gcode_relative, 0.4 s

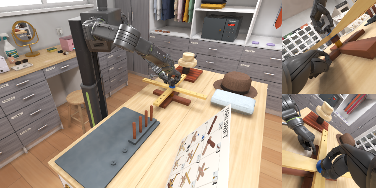R 520 -135 117, 0 0 -100, 72 70 0, 32, tips 12 16 105, 20 61 106, 5 60 106, -8 34 55, -18 33 50. L 507 -28 -2, 29 -41 -86, -69 54 -49, 0, tips 28 -66 79, 24 -92 102, 4 -33 54, -8 -32 49, -18 -32 46. Base. Camera 499 -1090 629, -16 83 -54, 98 18 -1

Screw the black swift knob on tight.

T1 G91 G1 X-0.6 Y0.8 Z-0.4 A-0.2 B0.2 C-6.6 S14.8
T1 M100 (thumb) 0.3 10.7 -2.5
T1 M100 (index) -0.5 -4.8 -1.4
T1 M100 (middle) 0.2 -5.3 -1.8
T1 M100 (ring) 0.0 0.0 -3.1
T1 M100 (little) 0.3 0.0 -2.0
